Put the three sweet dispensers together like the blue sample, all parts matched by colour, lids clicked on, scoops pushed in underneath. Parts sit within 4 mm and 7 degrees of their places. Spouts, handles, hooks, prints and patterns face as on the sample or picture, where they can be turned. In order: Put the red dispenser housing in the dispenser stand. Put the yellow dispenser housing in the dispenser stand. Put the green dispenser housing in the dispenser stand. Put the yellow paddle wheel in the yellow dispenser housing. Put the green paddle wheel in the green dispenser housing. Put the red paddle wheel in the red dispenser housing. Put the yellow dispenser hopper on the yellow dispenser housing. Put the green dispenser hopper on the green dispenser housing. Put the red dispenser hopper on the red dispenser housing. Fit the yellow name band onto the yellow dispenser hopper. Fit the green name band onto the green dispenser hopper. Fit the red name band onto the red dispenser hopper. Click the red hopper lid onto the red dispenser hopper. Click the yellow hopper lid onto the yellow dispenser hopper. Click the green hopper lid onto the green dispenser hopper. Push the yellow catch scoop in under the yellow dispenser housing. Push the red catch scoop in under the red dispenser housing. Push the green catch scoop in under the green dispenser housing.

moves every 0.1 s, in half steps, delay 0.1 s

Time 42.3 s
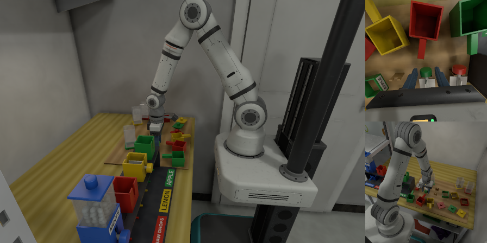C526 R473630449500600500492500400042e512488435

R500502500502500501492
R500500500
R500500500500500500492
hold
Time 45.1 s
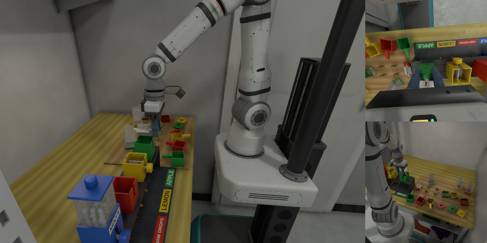C526 R479585398499600500493500400029e552471414

R499514502
R499528502
R499532502
R500530500
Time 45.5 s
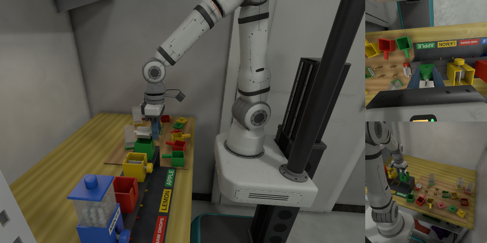C526 R479589398499600500493500400029e550471413

R502526501
R502528501
R500532500
R500534500
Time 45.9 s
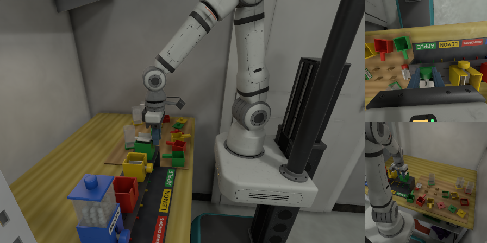C526 R479596399499600500493500400029e544473412

R500536500
R500534500
R500528500
R500520500
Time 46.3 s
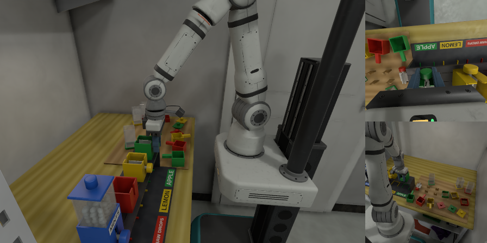C526 R479603399499600500493500400029e540474411

R500512500
R500504500
hold
hold
R500504500501500498515
